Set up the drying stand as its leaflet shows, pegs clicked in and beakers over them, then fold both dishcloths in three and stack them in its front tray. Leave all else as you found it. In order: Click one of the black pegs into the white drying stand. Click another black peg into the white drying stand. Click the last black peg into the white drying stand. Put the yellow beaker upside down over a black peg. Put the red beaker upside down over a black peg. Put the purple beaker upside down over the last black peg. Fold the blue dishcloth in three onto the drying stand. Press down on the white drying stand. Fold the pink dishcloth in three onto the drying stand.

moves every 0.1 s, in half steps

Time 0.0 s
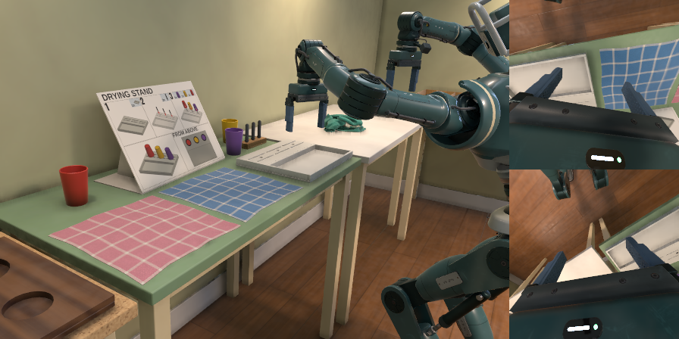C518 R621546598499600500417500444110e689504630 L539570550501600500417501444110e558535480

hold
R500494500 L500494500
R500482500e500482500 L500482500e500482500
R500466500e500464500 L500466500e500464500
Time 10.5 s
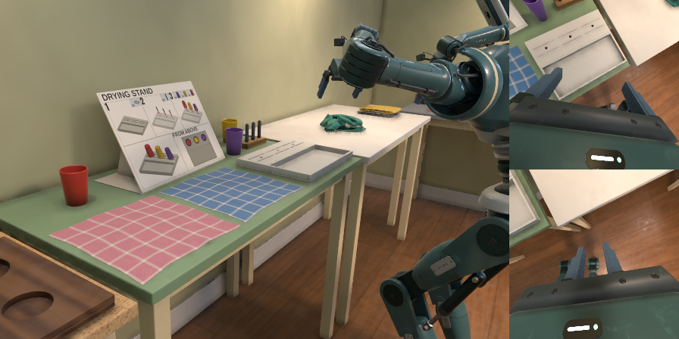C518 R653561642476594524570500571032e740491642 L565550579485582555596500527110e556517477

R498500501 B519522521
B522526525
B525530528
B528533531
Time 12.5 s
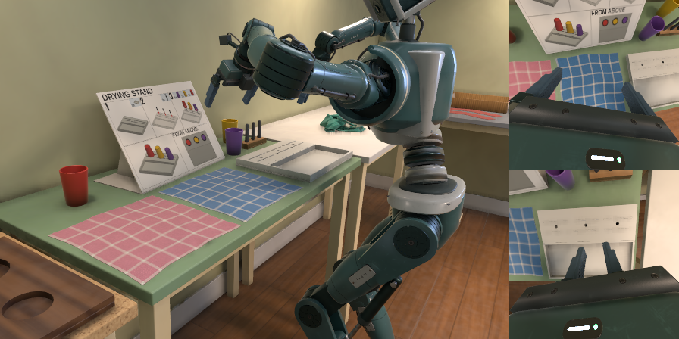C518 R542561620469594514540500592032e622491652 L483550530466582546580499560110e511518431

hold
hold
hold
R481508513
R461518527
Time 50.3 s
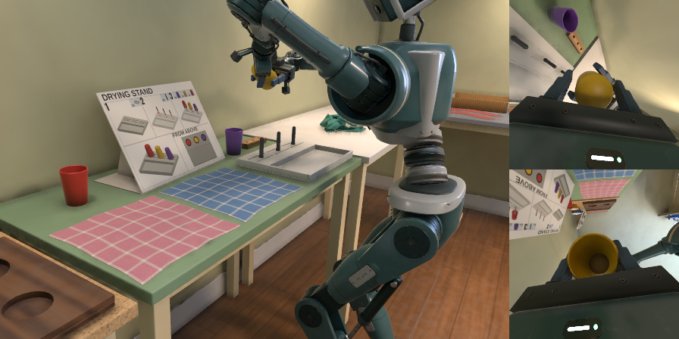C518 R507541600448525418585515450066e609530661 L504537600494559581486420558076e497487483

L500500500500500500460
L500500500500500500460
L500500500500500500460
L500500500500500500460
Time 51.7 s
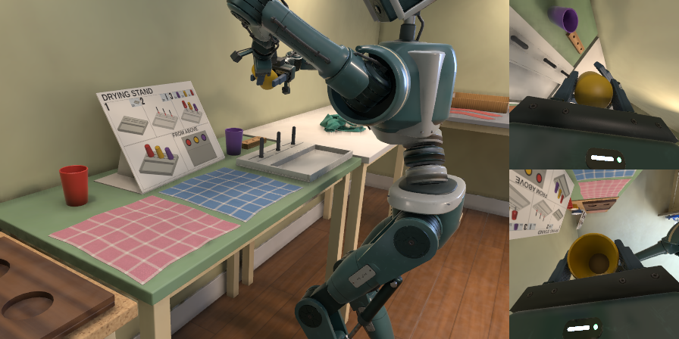C518 R507541600448525418585515450072e609530661 L504537600494559581486420558057e497487483

hold
hold
hold
R506500511 L497496492498502501500
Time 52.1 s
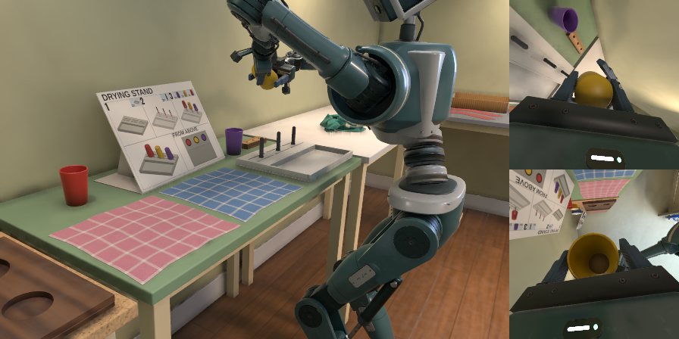C518 R507541600448525418585515450088e609530661 L504537600494559580486420558057e497487483

R517502530 L492488477497504503500
R532504552503500501500 L498494484494512513500
R542502570506500504500 L515516514487524524500
R548498574515500507497 L529536539481532530500
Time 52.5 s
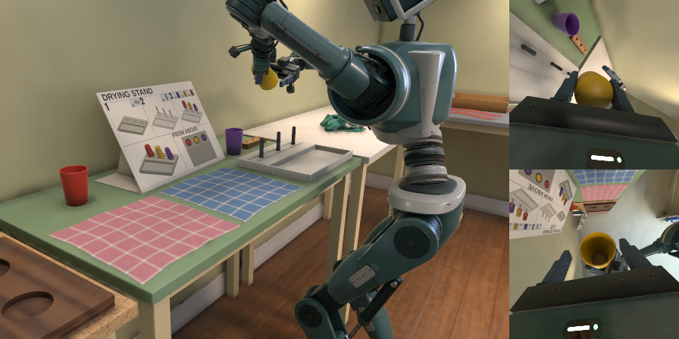C518 R513541610448526419585517450088e617531662 L505537598497563578500422563057e497489483

R549492565532500512500 L533540545479534531500
R546482551543500519500 L533540544480536533500
R543480544545500520500 L534540541480536533500
R541482545545500520497 L533542544480536533500
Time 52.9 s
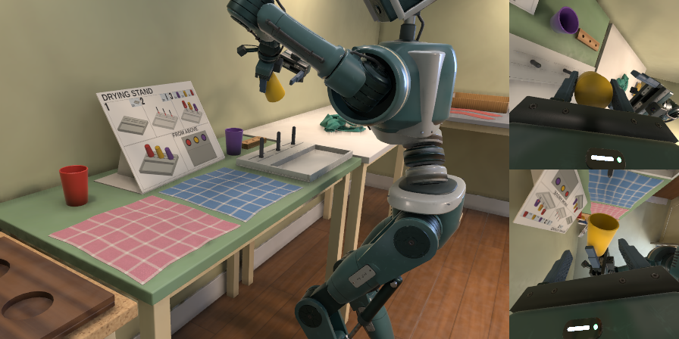C518 R523538623443541429581540458085e629526662 L512546608500574567535437570057e497489500

R541482545545500520500 L533540544480536533500
R541480543547500517500 L530540542481534535500
R539478543547500517500 L529542540481534535500
R540478545545500520496 L526544537478534533500
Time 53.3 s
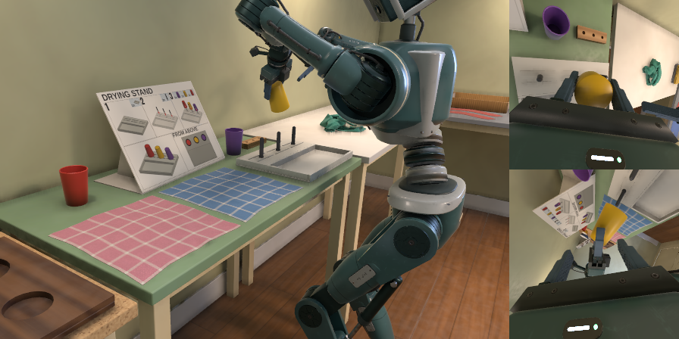C518 R532534633436554446574563477082e640524661 L519555617496583555566461564057e501491517

R540478545545500520500 L523546534478536533500
R539478543543500519500 L518550526480536533500
R536480540540502517500 L509554514481532530500
R532482535535502515500 L502550506486528526500
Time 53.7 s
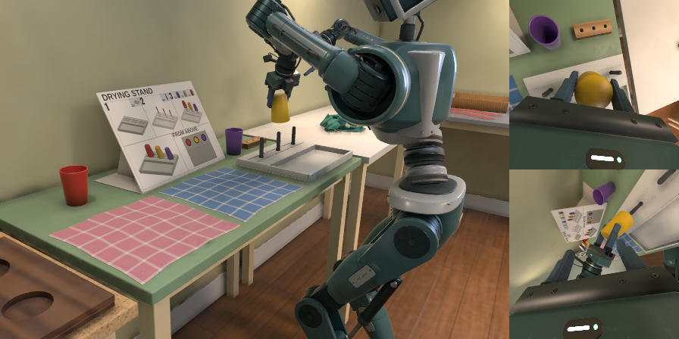C518 R540529642427559465563578499078e650524658 L522566623489590543587489547057e507495531

R524486525527500510500 L500538500490522519500e517504524
R512490515515500507497 L497524499493512511500e512500515
R505496507506500504497 L499508498498504505500e505500507
L500502500
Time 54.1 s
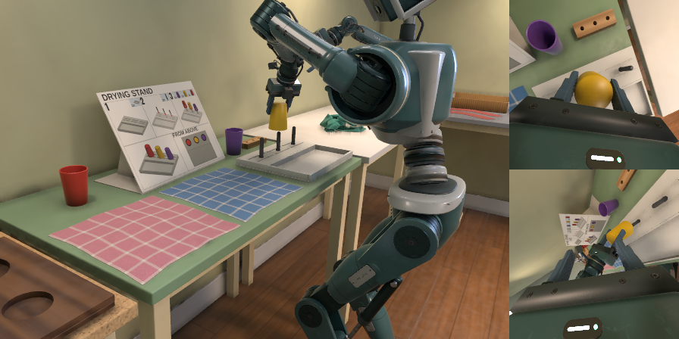C518 R544527646424559473558581510075e655525656 L522572623484591539593500538057e509495534

hold
L500500500
hold
hold
L498518501
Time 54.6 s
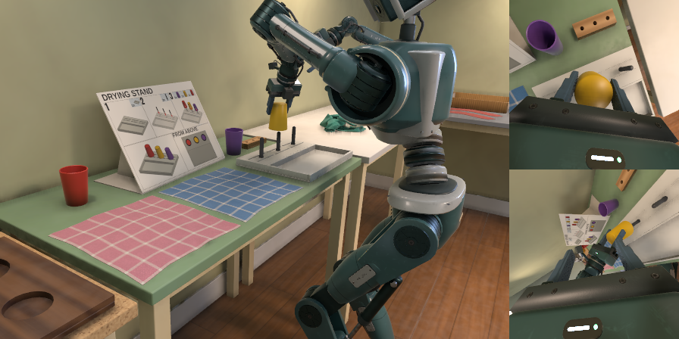C518 R544527646424559473558581510075e655525656 L522572623484590540593500538057e509496534

L497540499
L498558501
L500566500
L500560500
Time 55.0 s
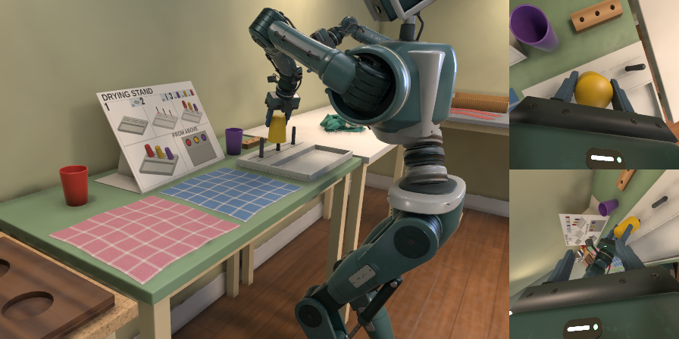C518 R544527646424559473558581510075e655525656 L522583623484591540593500538057e509501537

L500548500
L500534500
L500524500498500501519
L500512500
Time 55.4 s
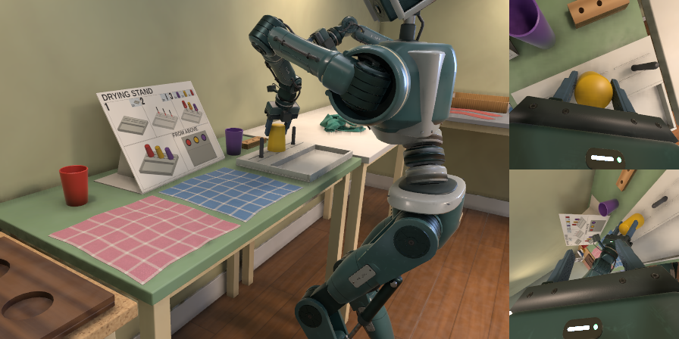C518 R544527646424559473558581510075e655525656 L522592623484591539593500538063e509505540

hold
hold
hold
hold
R487500481 L500474500
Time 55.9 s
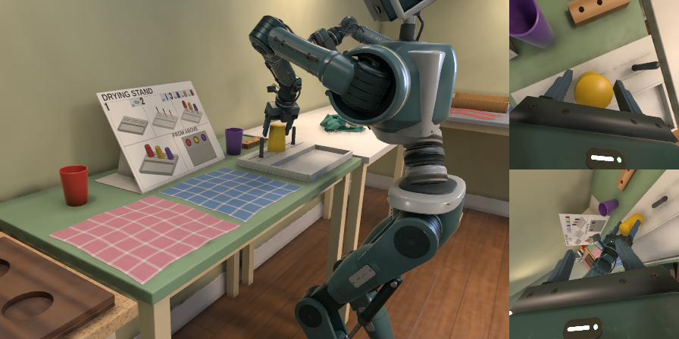C518 R544527646424559473558581510075e655525656 L522592623484591539593500538076e509505540

R473500461 L499446496
R461500439 L490426489
R453500428e454478514 L479426476503498501500e491454458
R448500421e443472514 L456450454503494503500e480458444
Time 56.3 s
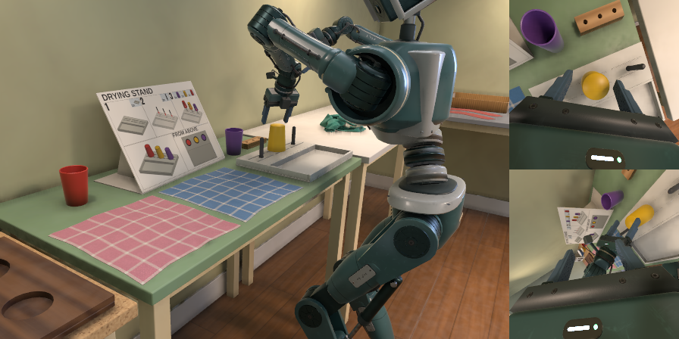C518 R536527634424559473558581510075e647522659 L519578620483590540592500538076e507497534

R448500419502500499500e436472512 L435482432503490503500e469470430
R446500420e429470510 L423500421505490502500e464478424
R446500420 L425502421505490502500
R446500420 L425500421503490503500
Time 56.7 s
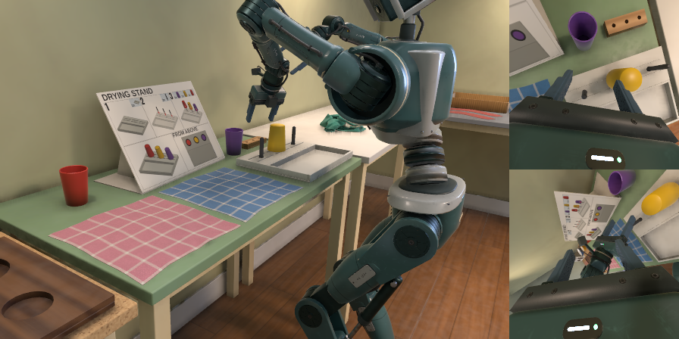C518 R525527619424559473559580511075e632516661 L506576607479589541590501544076e500492517

R446500420 L425500421503490503500
R449498423 L423500421504490505500e467514408
R454498431e429468485 L425500421504490505500e462534401
R465500449 L424500419503490503500e468540399
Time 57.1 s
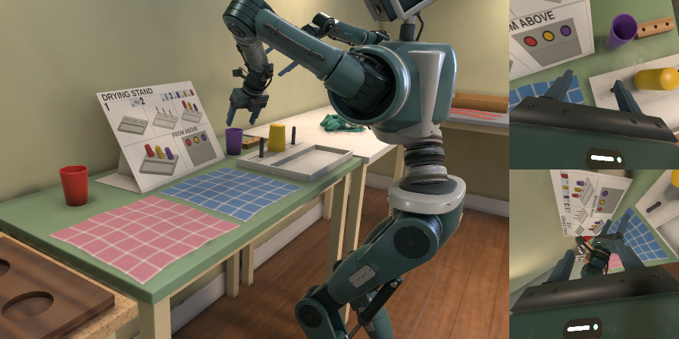C518 R514527601424559473559580511075e615509659 L490576589473587542586502550076e493495497

R476500464 L424500419503490503500e479540399
R489500481 L424502419504488505500e486546403
L425500421504488505500e493548405
L424498419504490505500e503546408
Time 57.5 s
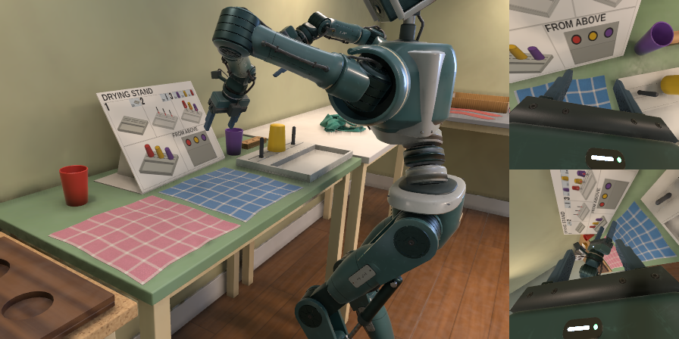C518 R510527595424559473559580511075e609507657 L472576570467584543581502558076e490505475

L424500419503490503500e511536413
L424500419503490503500
L425500421504490505500e519538427
R500500500 L424500419504488505500
